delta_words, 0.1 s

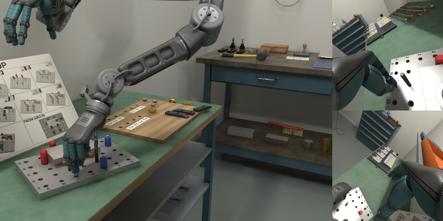R -317 101 850, 0 100 0, -38 0 -93, 96, tips 15 -12 123, 21 106 124, 4 106 125, -13 107 122. L -225 414 786, -9 100 0, 44 4 90, 5, tips 15 -33 124, 15 -62 125, 7 -44 63, -10 -42 56. Base. Camera 471, 0 32 95, 100 -1 0

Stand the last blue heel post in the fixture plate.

R right 0 L down 4 close 5t501487495i502513496m500500500r500500500
